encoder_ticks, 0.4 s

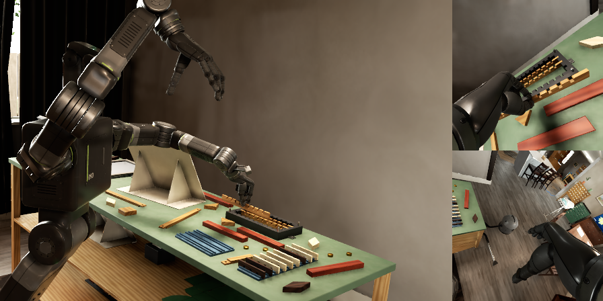R joints 131 42 -68 77 -93 114 -145, 422 -272 1470, 0 0 -100, 100 0 0, 96, tips 15 -12 123, 21 106 124, 4 106 125, -13 107 122, -28 104 102. L joints 74 72 -84 97 42 -76 88, 485 509 982, 4 5 -100, -58 -81 -6, 0, tips 15 -39 125, 16 -55 126, 7 -44 69, -10 -40 62, -21 -40 55. Torso joints 372. Base. Camera 678 -1458 1572, -14 97 -19, 99 16 7
3533,2530,1271,2928,992,3345,397,96,15,-12,123,21,106,124,4,106,125,-13,107,122,-28,104,102,2885,2868,1091,3148,2531,1180,3051,0,15,-39,125,16,-55,126,7,-44,69,-10,-40,62,-21,-40,55,372,0,0,2048

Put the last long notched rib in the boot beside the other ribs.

3533,2530,1271,2928,992,3345,397,96,15,-12,123,21,106,124,4,106,125,-13,107,122,-28,104,102,2874,2792,1109,2888,2556,1307,2917,0,17,-44,124,17,-51,125,7,-44,69,-10,-41,61,-21,-40,56,372,0,0,2048
